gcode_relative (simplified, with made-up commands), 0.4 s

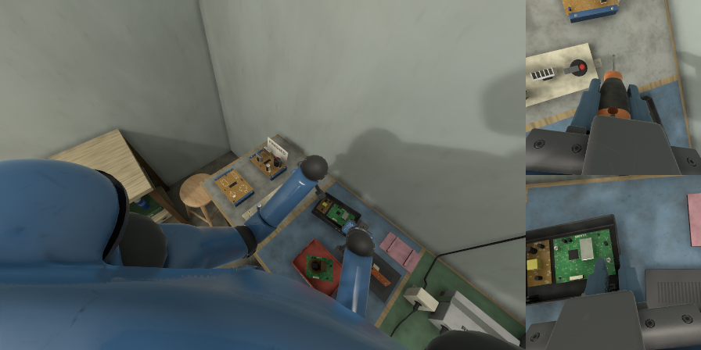R 445 -280 887, 60 -25 -76, -39 -92 0, 17. L 535 -7 1015, 45 10 -89, 53 -83 17, 33. Base. Camera 98 21 1622, 54 17 -83, 30 -95 0

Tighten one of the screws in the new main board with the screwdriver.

T1 G91 G1 X-8.6 Y-3.6 Z-4.7 A-0.3 B-0.5 C0.1 S17.0
T2 G91 G1 X6.8 Y-106.3 Z-7.2 A-6.5 B13.0 C28.8 S23.0
